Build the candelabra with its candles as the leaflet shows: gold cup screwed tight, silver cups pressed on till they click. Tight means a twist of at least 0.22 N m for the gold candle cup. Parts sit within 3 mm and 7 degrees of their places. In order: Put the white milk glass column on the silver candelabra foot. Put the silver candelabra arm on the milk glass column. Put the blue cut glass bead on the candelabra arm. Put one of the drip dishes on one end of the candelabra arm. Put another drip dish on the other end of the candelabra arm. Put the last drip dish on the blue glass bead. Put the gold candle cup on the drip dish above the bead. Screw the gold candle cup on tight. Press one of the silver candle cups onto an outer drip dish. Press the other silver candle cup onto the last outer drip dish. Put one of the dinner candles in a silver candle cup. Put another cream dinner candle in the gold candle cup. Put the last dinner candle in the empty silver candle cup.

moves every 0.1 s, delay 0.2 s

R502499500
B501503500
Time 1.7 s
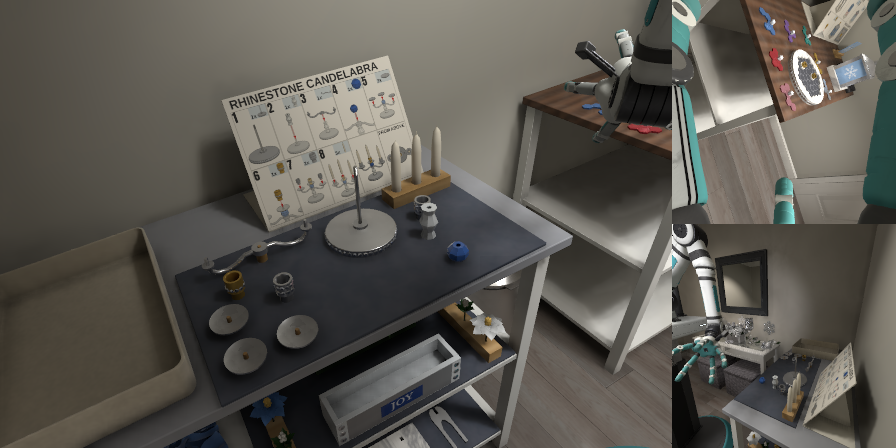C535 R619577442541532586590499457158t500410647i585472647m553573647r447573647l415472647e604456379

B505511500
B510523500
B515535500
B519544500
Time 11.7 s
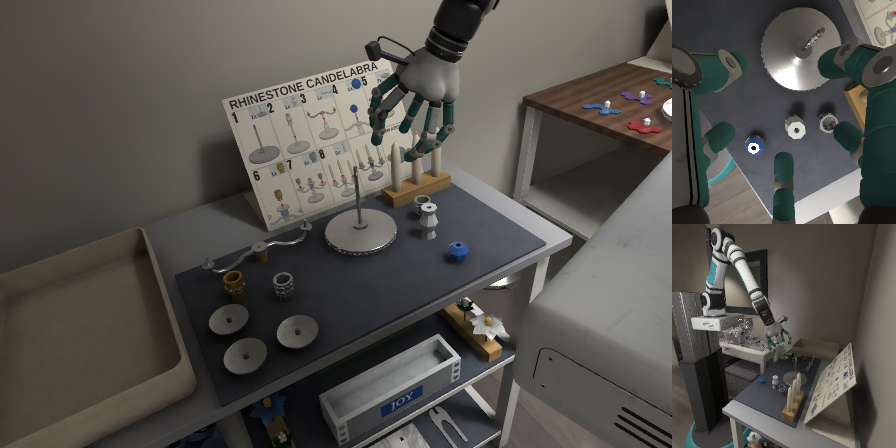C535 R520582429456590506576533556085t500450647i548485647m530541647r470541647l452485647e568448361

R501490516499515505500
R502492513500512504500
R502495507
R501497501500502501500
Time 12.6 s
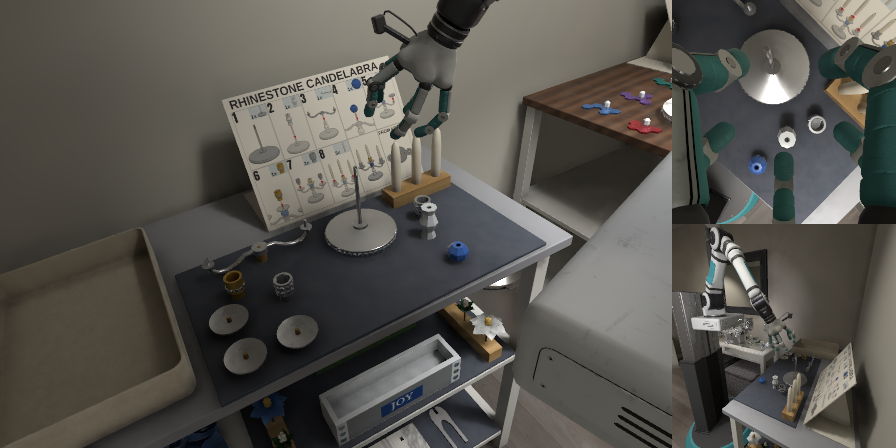C535 R519577438451586517584541534085t500450647i548485647m530541647r470541647l452485647e570448361

hold
hold
hold
R501496504500504502500
R501494508500507503500
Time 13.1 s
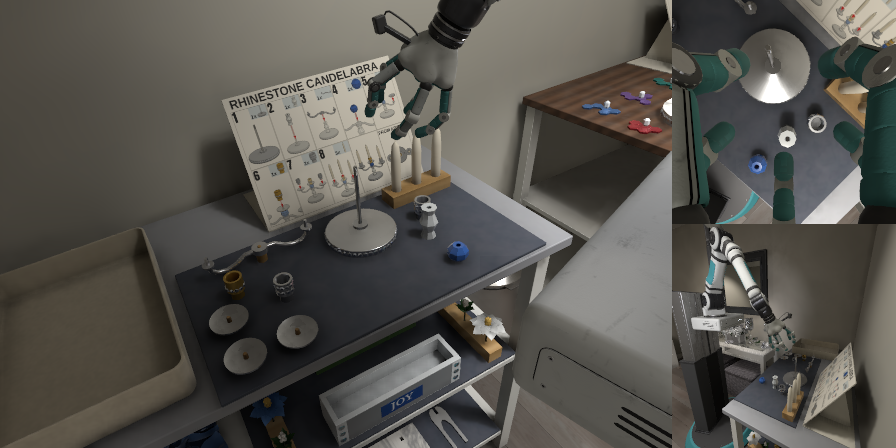C535 R520577438451586517584541534085t500450647i548485647m530541647r470541647l452485647e570448361

R502495506500505502500
hold
R501499500500501500500
hold
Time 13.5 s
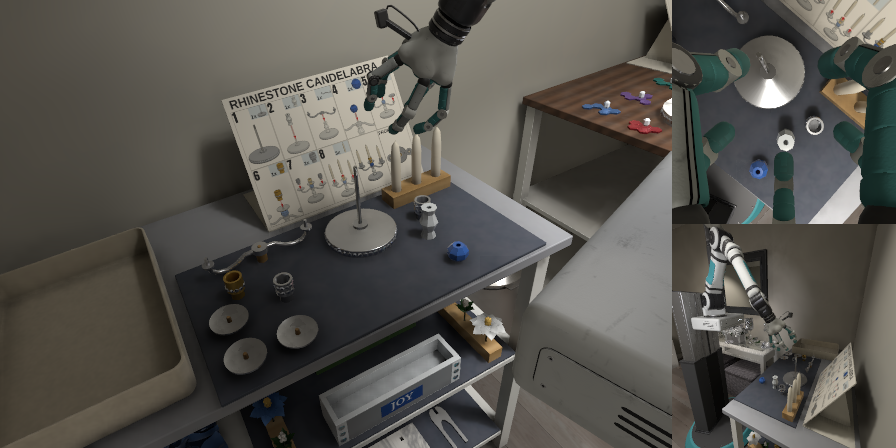C535 R520575440450584520585543529085t500450647i548485647m530541647r470541647l452485647e570448361

hold
R507502496t500503500i498500500m499498500r501498500l502500500
R514508494t500506500i495502500m497496500r503496500l505502500
R519522493t500509500i491503500m495493500r505493500l509503500
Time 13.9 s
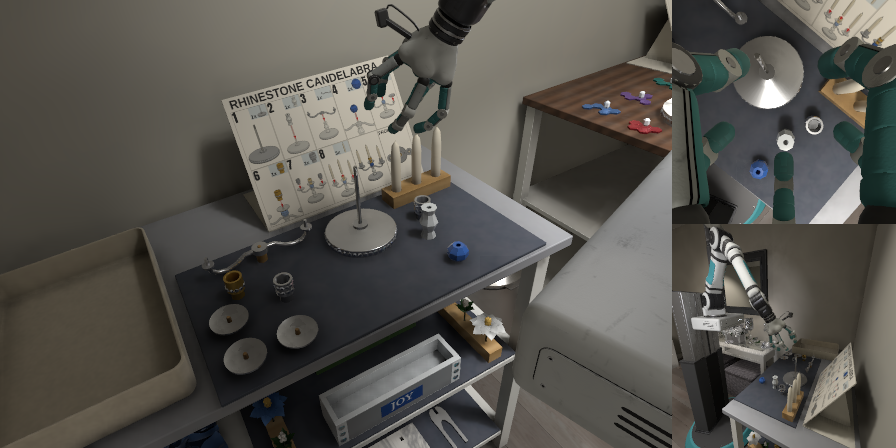C535 R520575440450584521586543528085t500450647i548485647m530541647r470541647l452485647e570448361

R520536494t500511500i489503500m493491500r507491500l511503500
R518544494t500506500i495502500m496496500r504496500l505502500
R516545494500501500500t500505500i495502500m497496500r504496500l505502500
R513545494t500504499i495502499m497496499r503496499l505502499
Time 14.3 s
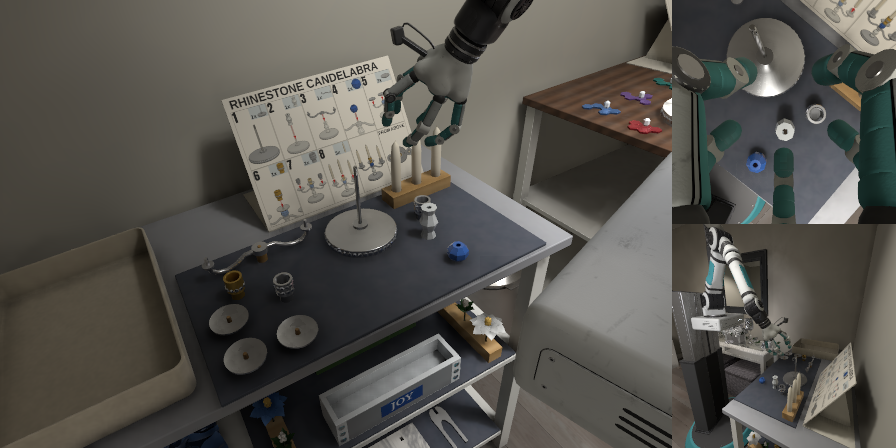C535 R526584438450584520586544528069t500458647i540487647m526535647r474535647l460487647e572450365

R511543495t500509497i488504496m493490496r507490496l512504496
R507535497t500501499i498500499m499498499r501498499l502500499
R504525498t500498501i502499501m501501501r499501501l498499501
R502512498
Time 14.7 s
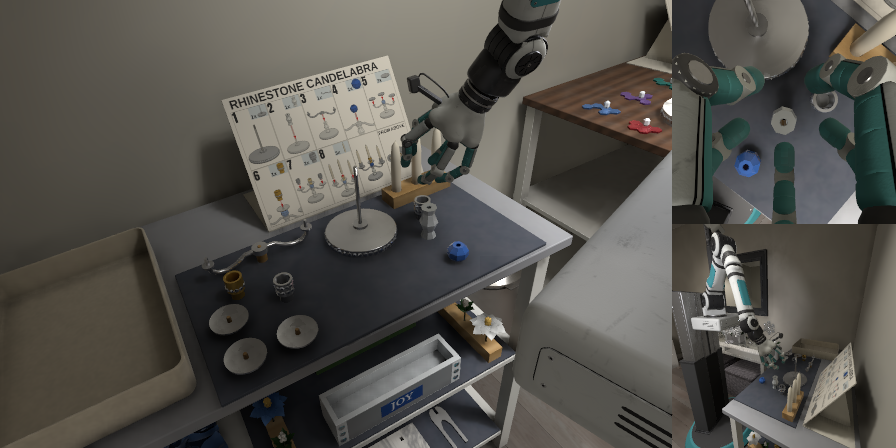C535 R532604436450584521586544527055t500465646i533490646m521529646r479529646l467490646e572460378

Rt500498501
hold
R500499499
hold
